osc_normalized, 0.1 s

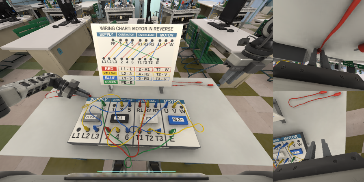R 411 -400 215, 0 0 -100, 0 -100 0, 21. L 486 328 15, -2 -76 -65, 100 -3 0, 12. Base. Head 0 50. Camera 116 0 497, 64 0 -77, 0 -100 0

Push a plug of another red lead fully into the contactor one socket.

[0.000, 0.000, 0.000, 0.000, 0.000, 0.000, 0.61, 0.000, 0.000, 0.031, 0.000, 0.000, 0.000, 0.88, 0.000, 0.000, 0.000, 0.000, 0.000]
